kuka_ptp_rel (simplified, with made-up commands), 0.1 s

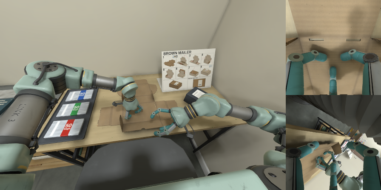R joints 47 68 -60 139 -94 52 132, 309 -111 96, 1 82 -57, 0 57 82, 82, tips 0 -51 146, 41 24 146, -41 24 146. L joints 96 12 -114 98 -110 78 93, 461 12 -1, 1 0 -100, 86 51 1, 36, tips 0 28 130, 22 -13 129, -21 -13 129. Torso joints 297. Base. Camera 102 -12 534, 69 -9 -71, -13 -99 0

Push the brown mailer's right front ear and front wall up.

R: PTP_REL {A1 -0.45, A2 -0.71, A3 -0.33, A4 -1.54, A5 0.20, A6 -0.02, A7 -1.47}
R: GRIP(87.5)
R: SET_thumb({thumb_x 0.0, thumb_y -2.1, thumb_z 0.1})
R: SET_index({index_x 4.1, index_y 2.2, index_z 0.0})
R: SET_middle({middle_x -3.6, middle_y 1.7, middle_z -0.3})
L: GRIP(42.6)
